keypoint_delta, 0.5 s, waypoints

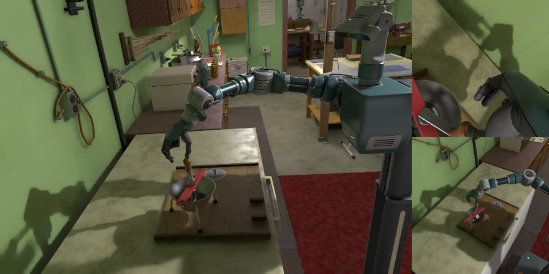R -145 507 981, 1 100 -1, -98 1 -21, 40, tips 13 20 124, 24 76 126, 6 75 125, -10 40 66, -22 39 59. Base. Camera 739, -4 41 91, 100 10 0

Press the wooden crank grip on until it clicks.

R505461500506501503491499500t508493501i500502500m500502500r500501499l500500500 B500500501
